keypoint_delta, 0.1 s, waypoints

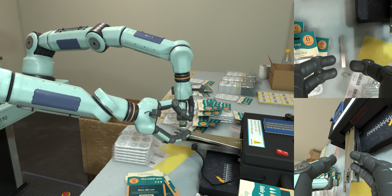R 118 367 787, 89 35 29, -17 85 -50, 31, tips 0 -27 177, 15 25 178, -15 29 179. L 155 447 975, 11 99 -3, -32 0 -95, 26, tips 0 25 158, 15 -24 160, -15 -24 160. Camera 512, 0 33 94, 100 0 0

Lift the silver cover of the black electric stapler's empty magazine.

R518454502495515494502485511t500500500i500500500m500482495 L500500500499500495503500504t500500500i500500501m500500501
